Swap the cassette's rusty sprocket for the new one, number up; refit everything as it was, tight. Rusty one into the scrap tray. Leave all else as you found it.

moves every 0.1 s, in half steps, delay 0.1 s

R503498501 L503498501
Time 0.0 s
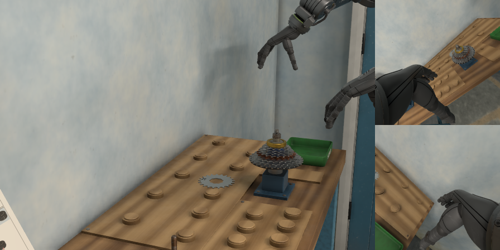C516 R563562617500600500406500533081t513490603i518589604m503590605r489590602l476588586e641510662 L579569490500600500594500467081t513510603i518411604m503410605r489410602l476412586e662559455

B501502500
B502509499
B504517498
B507526498
R500500496 B509534497
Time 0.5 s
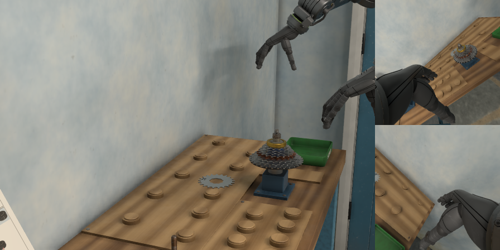C516 R561562614500600500406500534081t513490603i518589604m503590605r489590602l476588586e639510658 L577568486500600500594500466081t513510603i518411604m503410605r489410602l476412586e659559452

B511541496
B512547495
B513553495
B514557495
B516559495
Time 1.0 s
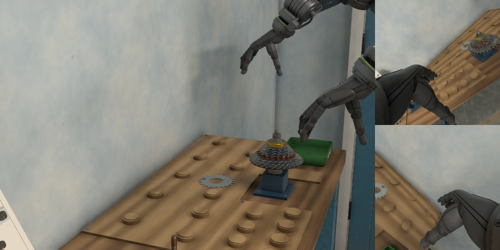C516 R547562595500600500406500535081t513490603i518589604m503590605r489590602l476588586e627510640 L561569467500600500594500465081t513510603i518411604m503410605r489410602l476412586e644559433

B516561494
B516561494
B515560494
B515558495
B514554495
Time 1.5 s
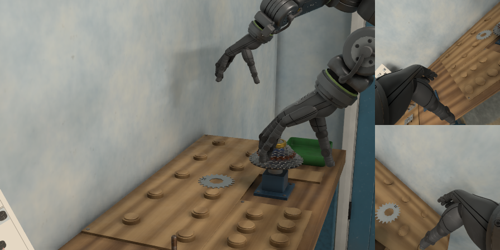C516 R528562570500600500407500537081t513490603i518589604m503590605r489590602l476588586e610510614 L539569442500600500593500463081t513510603i518411604m503410605r489410602l476412586e623559407

B513549496
B511543496
B509537496
B507529497
B505520498
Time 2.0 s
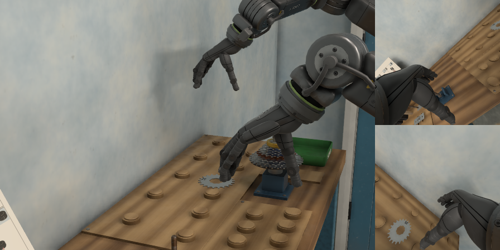C516 R514562553500600500408500539081t513490603i518589604m503590605r489590602l476588586e596510594 L524569424500600500592500461081t513510603i518411604m503410605r489410602l476412586e605559387

B503512499
hold
hold
hold
hold
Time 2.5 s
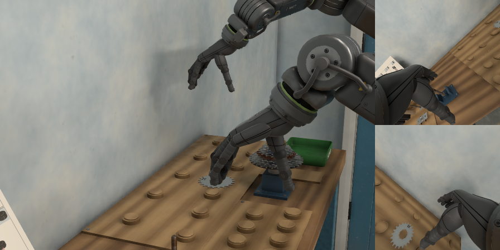C516 R512562550500600500408500539081t513490603i518589604m503590605r489590602l476588586e593510590 L521568421500600500592500461081t513510603i518411604m503410605r489410602l476412586e601559382

hold
hold
hold
hold
hold
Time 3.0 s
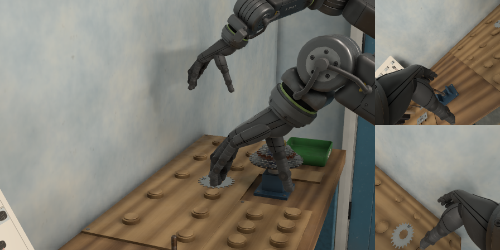C516 R512562549500600500408500539081t513490603i518589604m503590605r489590602l476588586e593510589 L521569421500600500592500461081t513510603i518411604m503410605r489410602l476412586e601559382

R503500498497500499500
R506502487488504500500
R512504471473508498500e504498502
R519504452454516498500e508494505
R528500432435522494500e510492508
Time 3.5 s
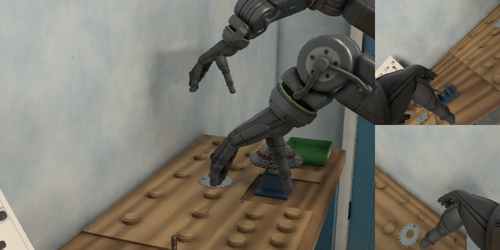C516 R513563546501599490409505541081t513490603i518589604m503590605r489590602l476588586e593511590 L521569421500600500592500461081t513510603i518411604m503410605r489410602l476412586e601559382

R533492415417532489500e512492511
R539480402398544482500e516492514
R541462393383556473500e518492517
R539440394369570462500e522490519
R533416406358582448500e524490523
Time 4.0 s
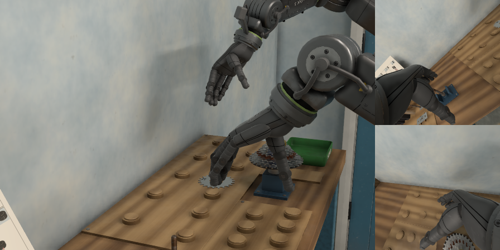C516 R520559523497568427428549549081t513490603i518589604m503590605r489590602l476588586e596508592 L521569421500600500592500461081t513510603i518411604m503410605r489410602l476412586e601559382

R522400427350592432500e524492523
R510390456343598417500e529492527
R494392490337604404500e530494528
R482408528333610393500
R478436559331612383500
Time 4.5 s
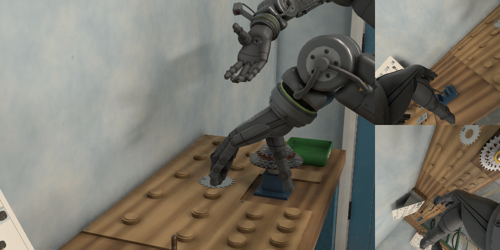C516 R519532511433476430501595468081t513490603i518589604m503590605r489590602l476588586e604505598 L521569421500600500592500461081t513510603i518411604m503410605r489410602l476412586e601559382

R482472580332610377500
R495510589333610376500
R514544589337610378500e525494517
R536572583347610386500e525492513
R557588578360610395500e525490510
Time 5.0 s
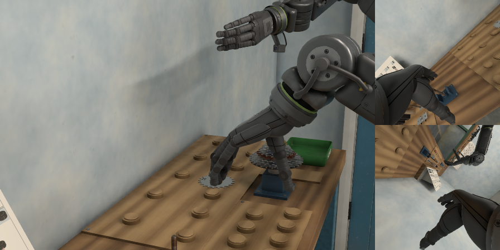C516 R518536532407533517479492402081t513490603i518589604m503590605r489590602l476588586e610503603 L521569421500600500592500461081t513510603i518411604m503410605r489410602l476412586e601559382

R573594570375612404500e523492509
R586594564393610414500e521492508
R595588556412608425500e518492505
R597576548429602436500e517490504
R594564540444592446500e513492501
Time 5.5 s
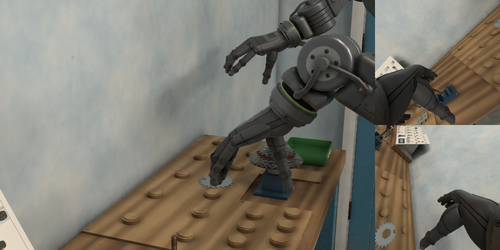C516 R536557545464591517410470467081t513490603i518589604m503590605r489590602l476588586e615503605 L521569421500600500592500461081t513510603i518411604m503410605r489410602l476412586e601559382

R585552533459580455500e512492500
R574540527473564465500
R557526518483548473500
R538516511491530482500
R520506506496516490500
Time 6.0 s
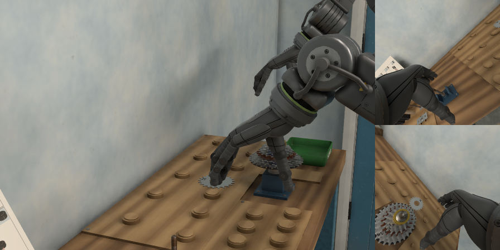C516 R553567551497600501403497524081t513490603i518589604m503590605r489590602l476588586e618502606 L521569421500600500592500461081t513510603i518411604m503410605r489410602l476412586e601559382

hold
hold
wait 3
R504498502
hold
hold
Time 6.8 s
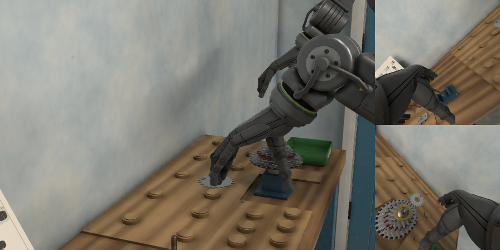C516 R555568551500600500404500528081t513490603i518589604m503590605r489590602l476588586e618501606 L521569421500600500592500461081t513510603i518411604m503410605r489410602l476412586e601559382

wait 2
L501500502
L500502504503500501500
L501506509504502500500e498510501
L500510514509502499500e495518503
L497514518511504498500e490524504
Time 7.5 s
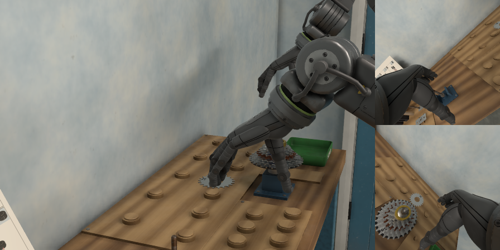C516 R555568551500600500404500528081t513490603i518589604m503590605r489590602l476588586e618501606 L521570422500600502592501461081t513510603i518411604m503410605r489410602l476412586e601559382

L496518524513504499500e487528506
L493520530515506498500e487534506
L491522539518508498500e482534509
L491522546521508499500e475536513
L489522554521510499500e474542514
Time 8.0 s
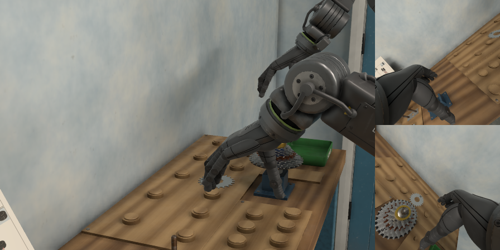C516 R555568551500600500404500528081t513490603i518589604m503590605r489590602l476588586e618501606 L519575430503599515590504456081t513510603i518411604m503410605r489410602l476412586e597567384

L489522564523512499500e467544519
L488520574523516499500e462542522
L487516584523518499500e455544526
L488510593523520499500e447538529
L490506604523522499500e442536532
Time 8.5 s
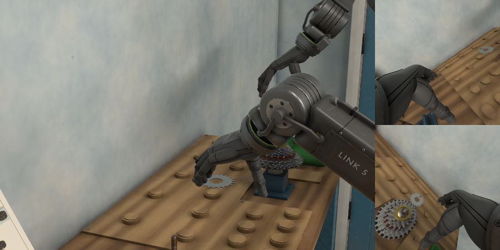C516 R555568551500600500404500528081t513490603i518589604m503590605r489590602l476588586e618501606 L516579445506595529585510448081t513510603i518411604m503410605r489410602l476412586e591575387

L493500611523526499500e437532535
L496492616522528500500e433526540
L499486621518530503500e428518543
L506480624517530504500e426510544
L513476625513532506500e426502547
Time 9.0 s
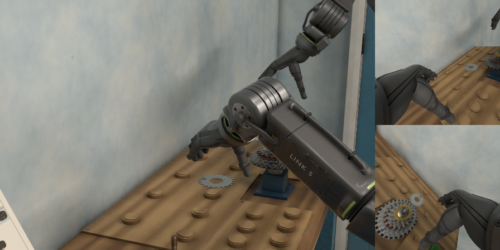C516 R555568551500600500404500528081t513490603i518589604m503590605r489590602l476588586e618501606 L514578471514590541572519434081t513510603i518411604m503410605r489410602l476412586e576580395

L519472623510532505500e426490547
L523470618507532507500e426478547
L529470612503530508500e427468546
L532472603498528508500e432458543
L533474593495526510500e439448541
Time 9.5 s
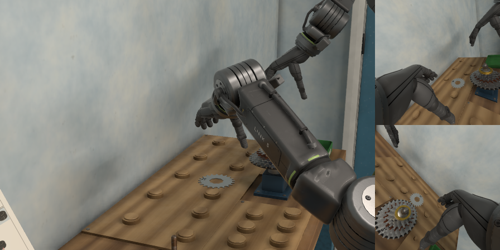C516 R555568552500600500404500528081t513490603i518589604m503590605r489590602l476588586e618501606 L519572499521589539551524418081t513510603i518411604m503410605r489410602l476412586e556575408

L533478581490524511500e444436538
L531482568489522512500e452432533
L527486557486518511500e459426529
L522490545484514512500e467426526
L516494533484510512500e477424517
